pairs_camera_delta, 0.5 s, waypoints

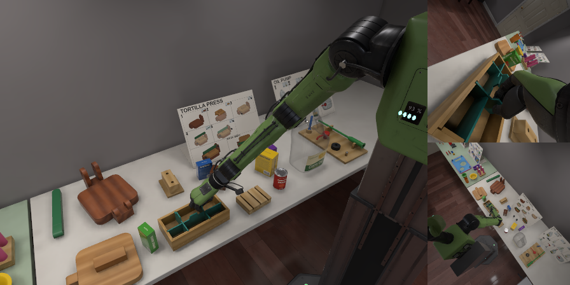R -55 251 1121, -18 55 81, -83 36 -42, 3, tips 15 36 124, 24 54 125, 6 55 125, -10 42 61. Base. Camera 1668, -3 -81 -59

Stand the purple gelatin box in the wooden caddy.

position x=+0 y=+0 z=+0 grip=+8 thumb thumb_x=+0 thumb_y=-2 thumb_z=+0 index index_x=+0 index_y=+5 index_z=+0 middle middle_x=+0 middle_y=+5 middle_z=+0 ring ring_x=+0 ring_y=-1 ring_z=+4
